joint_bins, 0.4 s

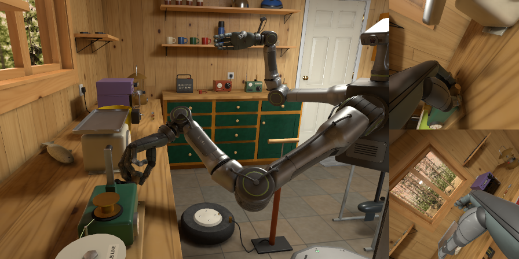R joints 79 15 97 47 -80 94, 706 47 1402, 7 99 -11, 100 -7 0, 114, tips 18 -13 147, 25 124 148, 5 125 149, -15 125 145, -33 123 122. L joints 30 56 93 1 -102 27, 617 746 944, -20 50 -84, -69 -68 -23, 17, tips 20 -38 148, 27 -70 151, 4 -75 149, -12 -46 126, -21 -39 86. Torso joints 619. Camera 31 1237 1330, 57 -77 -28, -81 -59 1

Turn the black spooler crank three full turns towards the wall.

128 128 128 128 128 128 255 128 128 128 128 128 128 128 128 128 128 128 128 128 128 128 144 131 109 120 145 122 4 126 128 128 128 129 128 128 128 128 128 128 128 128 128 128 128
